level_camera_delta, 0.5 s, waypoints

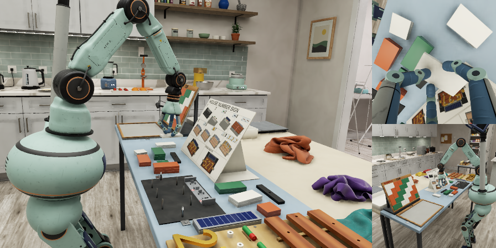R -71 322 1288, -10 99 -5, 91 11 40, 33, tips 0 -15 142, 28 9 146, -28 8 146. Base. Camera 1232, 1 21 98, 100 -3 0

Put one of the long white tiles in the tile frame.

R453501676501505499485t500500500i481496493m519496493 B500500500
